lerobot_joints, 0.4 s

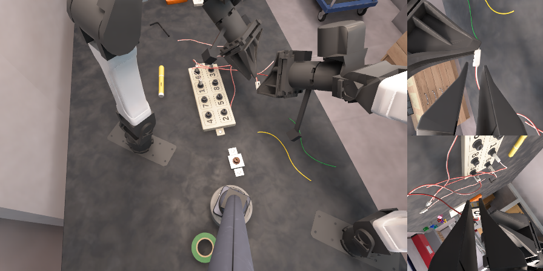R joints 47 -4 122 10 71 16, 281 41 128, 26 77 -58, -72 55 41, 10. L joints 17 5 106 57 41 18, 295 84 154, -10 -76 -65, 3 65 -76, 17. Camera -105 25 593, 40 19 -90, 43 -90 0
{"right_j1.pos": 47.4, "right_j2.pos": -3.9, "right_j3.pos": 122.4, "right_j4.pos": 9.7, "right_j5.pos": 70.7, "right_j6.pos": 15.8, "right_grip.pos": 13, "left_j1.pos": 17.2, "left_j2.pos": 5.3, "left_j3.pos": 106.0, "left_j4.pos": 57.1, "left_j5.pos": 41.2, "left_j6.pos": 18.3, "left_grip.pos": 22}

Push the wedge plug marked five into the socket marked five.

{"right_j1.pos": 46.4, "right_j2.pos": -4.9, "right_j3.pos": 123.6, "right_j4.pos": 7.7, "right_j5.pos": 68.9, "right_j6.pos": 13.2, "right_grip.pos": 0, "left_j1.pos": 17.5, "left_j2.pos": 6.3, "left_j3.pos": 105.2, "left_j4.pos": 56.3, "left_j5.pos": 41.0, "left_j6.pos": 18.3, "left_grip.pos": 23}
